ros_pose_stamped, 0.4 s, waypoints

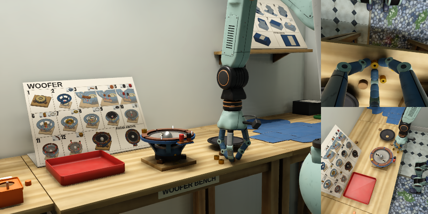R 352 -22 17, 0 0 -100, 45 89 0, 20, tips 0 -18 147, 16 9 146, -15 9 147. Base. Camera -349 746 321, 81 -57 -14, -58 -82 -3
pose: {position: {x: 0.3518, y: -0.0221, z: 0.0173}, orientation: {x: 0.230, y: 0.973, z: 0.000, w: 0.002}}
gripper: {position: 0.0197}
thumb: {thumb_x: 0.0000, thumb_y: -0.0180, thumb_z: 0.1466}
index: {index_x: 0.0160, index_y: 0.0090, index_z: 0.1461}
middle: {middle_x: -0.0147, middle_y: 0.0089, middle_z: 0.1466}
base: {forward: 0.0000, left: 0.0000, turn_left: 0.000}

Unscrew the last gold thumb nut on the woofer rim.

pose: {position: {x: 0.3518, y: -0.0221, z: 0.0263}, orientation: {x: 0.230, y: 0.973, z: 0.000, w: 0.001}}
gripper: {position: 0.0270}
thumb: {thumb_x: 0.0000, thumb_y: -0.0222, thumb_z: 0.1467}
index: {index_x: 0.0180, index_y: 0.0106, index_z: 0.1461}
middle: {middle_x: -0.0192, middle_y: 0.0112, middle_z: 0.1467}
base: {forward: -0.0001, left: -0.0002, turn_left: 0.000}
